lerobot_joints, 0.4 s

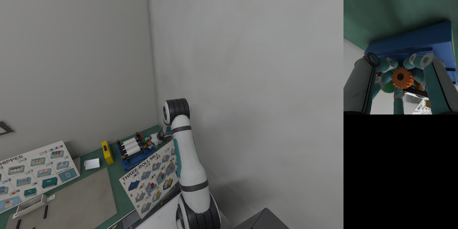R joints 19 45 107 -92 -33 -15, 665 -68 102, 53 39 -76, -21 92 32, 38, tips 0 -22 145, 21 -7 144, 20 21 145, -22 20 144, -20 -7 145. Torso joints 745. Base. Camera 16 137 906, 67 -44 -60, -55 -83 0
{"j1.pos": 19.3, "j2.pos": 45.0, "j3.pos": 107.4, "j4.pos": -92.4, "j5.pos": -32.6, "j6.pos": -15.3, "grip.pos": 24, "thumb_x.pos": 0.0, "thumb_y.pos": -22.1, "thumb_z.pos": 144.7, "index_x.pos": 20.7, "index_y.pos": -7.1, "index_z.pos": 144.4, "middle_x.pos": 20.4, "middle_y.pos": 20.8, "middle_z.pos": 145.0, "ring_x.pos": -21.7, "ring_y.pos": 20.2, "ring_z.pos": 144.4, "little_x.pos": -20.4, "little_y.pos": -7.1, "little_z.pos": 144.6, "t1.pos": 744.8, "forward.pos": 0.0, "left.pos": 0.0, "turn_left.pos": 0.0}

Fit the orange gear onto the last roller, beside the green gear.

{"j1.pos": 21.3, "j2.pos": 48.0, "j3.pos": 103.0, "j4.pos": -100.0, "j5.pos": -39.9, "j6.pos": -11.5, "grip.pos": 24, "thumb_x.pos": 0.0, "thumb_y.pos": -22.5, "thumb_z.pos": 145.2, "index_x.pos": 21.0, "index_y.pos": -7.3, "index_z.pos": 144.4, "middle_x.pos": 16.7, "middle_y.pos": 23.5, "middle_z.pos": 144.9, "ring_x.pos": -17.5, "ring_y.pos": 24.6, "ring_z.pos": 144.9, "little_x.pos": -20.8, "little_y.pos": -7.0, "little_z.pos": 144.6, "t1.pos": 744.7, "forward.pos": 0.0, "left.pos": 0.0, "turn_left.pos": 0.0}
